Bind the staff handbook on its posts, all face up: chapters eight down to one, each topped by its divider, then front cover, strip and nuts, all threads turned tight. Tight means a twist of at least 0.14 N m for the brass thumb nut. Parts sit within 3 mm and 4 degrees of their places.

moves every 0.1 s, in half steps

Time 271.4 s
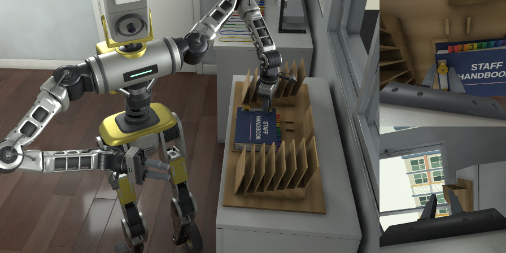C538 R476718471595501469496600492030e363688462 L566739576500600500457499410031e540644630

hold
L500500500502502499469
hold
hold
hold
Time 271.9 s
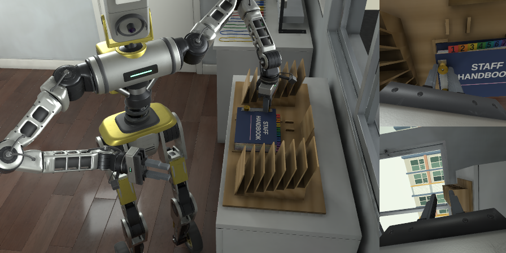C538 R476718471595501469496600492030e363688462 L566739576500600500457500410024e541644630

L499500498500506500500
L499500498500542500500e500506504
L499500498500580500500
L499500498500596500500
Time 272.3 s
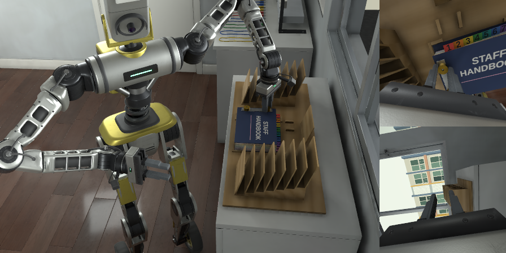C538 R476718471595501469496600492030e363688462 L566739576500600500431500427024e540644630

L499500498500598500500
L499500498500598500500e499504503
L498500496498600501500
L497500497498600501500
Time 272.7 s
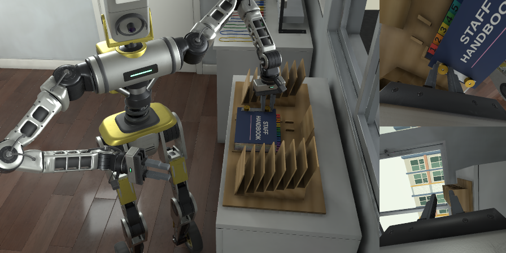C538 R476718471595501469496600492030e363688462 L567739576500600500401500484024e540644630

L497500497500600500500
L497500497501600502500e501502502
L497500497501600502500
L495500498498600501500
